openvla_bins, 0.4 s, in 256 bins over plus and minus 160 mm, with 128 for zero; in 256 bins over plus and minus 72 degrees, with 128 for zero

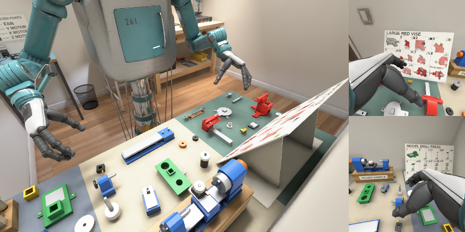R -269 64 441, 62 57 54, 15 59 -80, 83, tips 15 -2 124, 21 95 126, 4 96 125. L 228 -129 660, -24 97 0, -92 -22 33, 96, tips 15 12 123, 21 -106 124, 4 -106 125. Base. Camera 503, -3 -80 -61

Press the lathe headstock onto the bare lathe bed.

118 162 107 119 106 138 153 128 133 128 128 124 128 128 123 128 128 128 128 128 128 128 255 128 128 128 128 128 128 128 128 128 128 128 128
